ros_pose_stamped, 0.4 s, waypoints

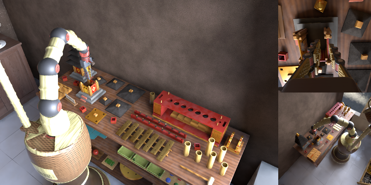R 657 158 178, 1 0 -100, 98 -22 1, 22. Base. Camera -657 -854 1422, 68 29 -67, 37 -93 -2
pose: {position: {x: 0.6566, y: 0.1579, z: 0.1785}, orientation: {x: 0.780, y: 0.626, z: 0.002, w: 0.002}}
gripper: {position: 0.0220}
base: {forward: 0.0000, left: 0.0000, turn_left: 0.000}

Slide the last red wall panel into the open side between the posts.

pose: {position: {x: 0.6090, y: 0.3148, z: 0.1739}, orientation: {x: 0.776, y: 0.631, z: 0.001, w: -0.002}}
base: {forward: 0.0001, left: 0.0000, turn_left: 0.000}
